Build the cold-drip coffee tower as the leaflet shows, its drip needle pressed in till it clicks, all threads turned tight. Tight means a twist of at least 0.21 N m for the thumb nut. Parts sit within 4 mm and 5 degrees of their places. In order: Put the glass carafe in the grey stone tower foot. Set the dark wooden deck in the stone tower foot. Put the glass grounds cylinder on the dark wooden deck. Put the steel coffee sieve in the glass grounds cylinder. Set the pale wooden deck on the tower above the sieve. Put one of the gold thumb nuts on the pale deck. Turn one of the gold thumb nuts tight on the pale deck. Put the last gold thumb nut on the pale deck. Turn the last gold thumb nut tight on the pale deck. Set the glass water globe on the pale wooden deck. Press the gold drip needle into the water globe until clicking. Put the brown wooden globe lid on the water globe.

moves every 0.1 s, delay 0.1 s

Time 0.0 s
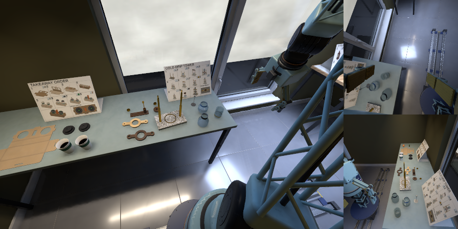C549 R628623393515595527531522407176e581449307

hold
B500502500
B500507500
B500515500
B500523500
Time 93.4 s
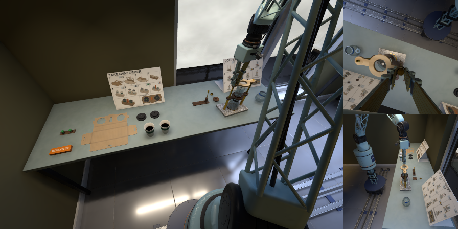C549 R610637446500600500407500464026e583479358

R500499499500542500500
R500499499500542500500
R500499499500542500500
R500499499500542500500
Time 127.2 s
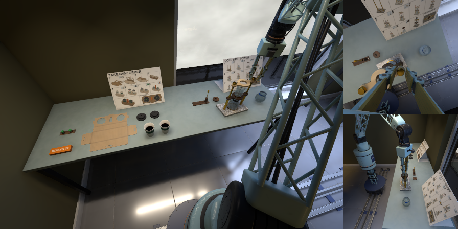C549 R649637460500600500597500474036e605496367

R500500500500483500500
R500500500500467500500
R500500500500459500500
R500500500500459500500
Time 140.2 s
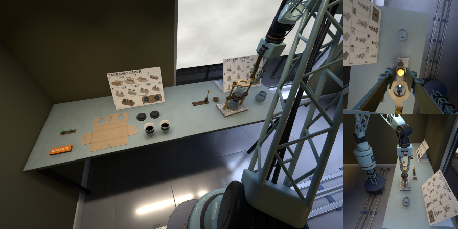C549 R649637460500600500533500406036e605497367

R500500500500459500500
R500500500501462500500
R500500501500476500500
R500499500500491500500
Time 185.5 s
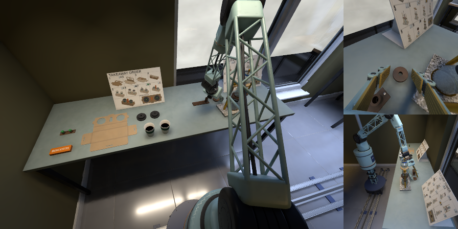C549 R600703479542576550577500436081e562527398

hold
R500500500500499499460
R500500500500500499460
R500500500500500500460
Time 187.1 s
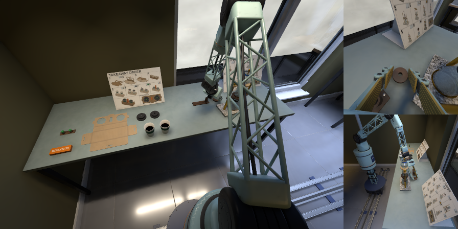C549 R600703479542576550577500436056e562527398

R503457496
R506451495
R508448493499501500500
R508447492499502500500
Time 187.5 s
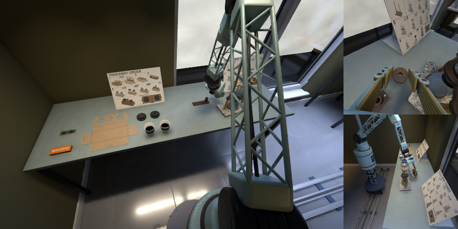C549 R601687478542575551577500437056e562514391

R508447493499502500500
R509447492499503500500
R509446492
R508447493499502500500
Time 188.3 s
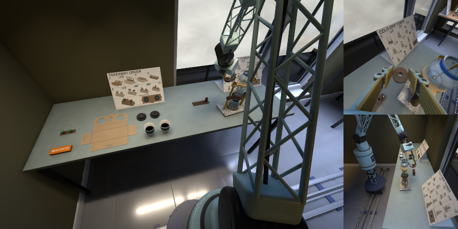C549 R608643472543576548574500433056e564482364

R510447491500502499500
R511448490499503500500
R513449488
R516451486499502500500
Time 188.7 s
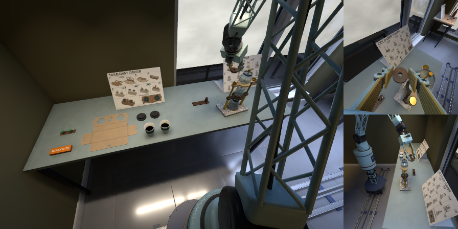C549 R612620468545576547572500431056e564469349

R523459480500502499500
R528469475500502499500
R529486473
R526500475
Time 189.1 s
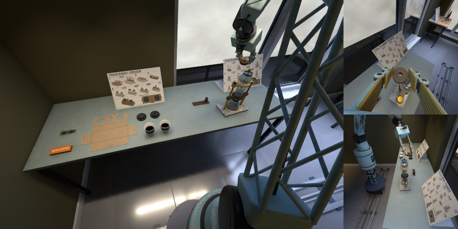C549 R621603460546576546571500429056e566460335

R517510485
R508513493
R502510498
R500506499
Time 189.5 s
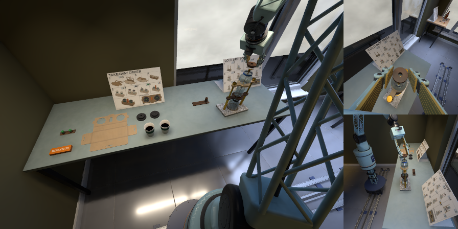C549 R629605453546576546571500429056e570459332

hold
R500500500
hold
hold
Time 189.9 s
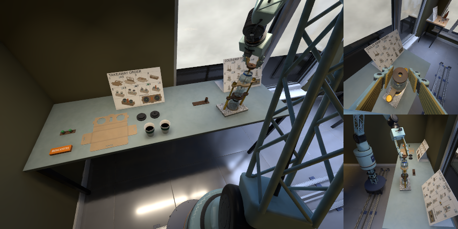C549 R629607453547576546570499429056e570459333

R500505500500501500500
R500511500
R501516500
R500517500
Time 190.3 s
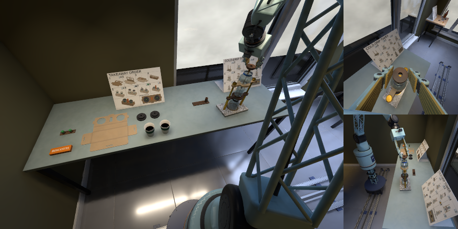C549 R629609453547576545570499428056e570460335

R500515500
R500512500
R500508499500500501500
R500505499
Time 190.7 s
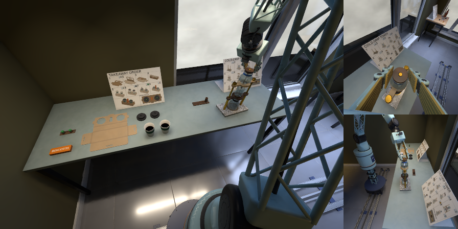C549 R629615453548576545570499428056e571463338

R500504500
hold
R500501500
hold
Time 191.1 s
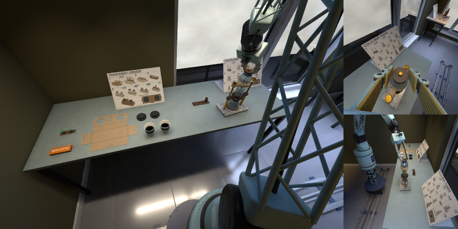C549 R629617453547576545570500428056e571463339

R500501500
hold
R500501500500500500516
hold
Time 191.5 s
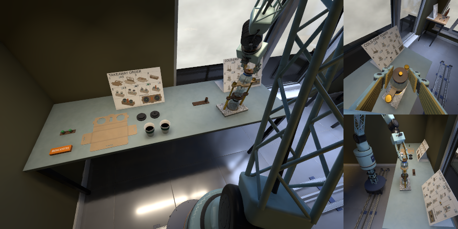C549 R629617453547576545570500428056e571463339

hold
hold
hold
hold
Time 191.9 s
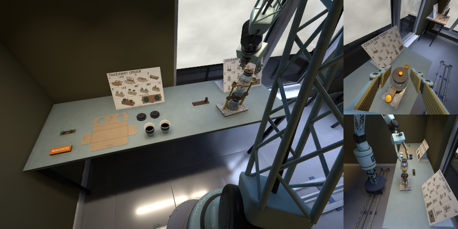C549 R629617453547576545570500428072e571463340

R496493496500500500505
R491485491500500500514
R484474485
R481470482500500500509
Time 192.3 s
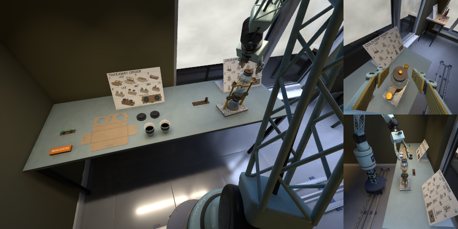C549 R627613450547576546570500428086e570461337

R480469482
R482472483499500500504
R486479487
R490485490
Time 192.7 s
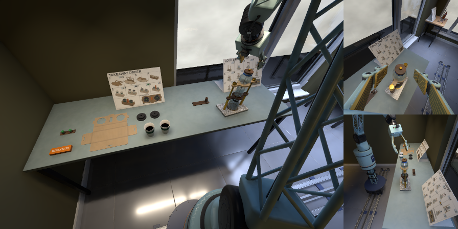C549 R619600443547575546570500429099e564454324

R494491494
R497495497
R499498499
hold
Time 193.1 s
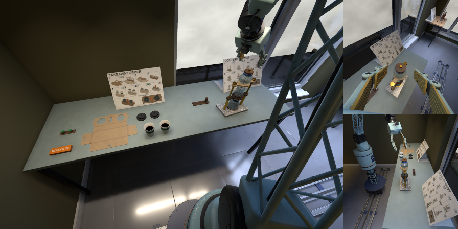C549 R617597441547576546570500428099e562451318

R499499500
hold
hold
hold
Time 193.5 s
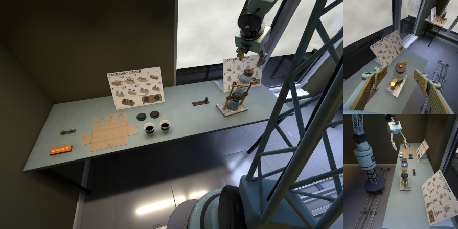C549 R616596441547576545570500428099e562451318

hold
hold
hold
hold
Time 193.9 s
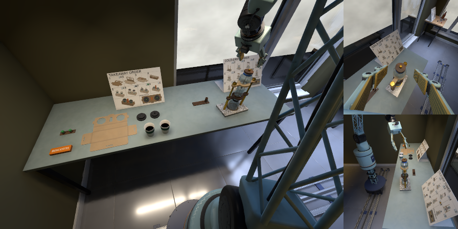C549 R616596441547576545570500428099e562451318

hold
hold
hold
hold
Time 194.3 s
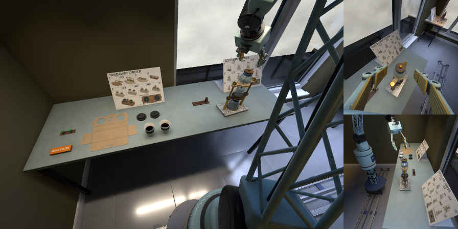C549 R616596441547576545570500428099e562451318

done
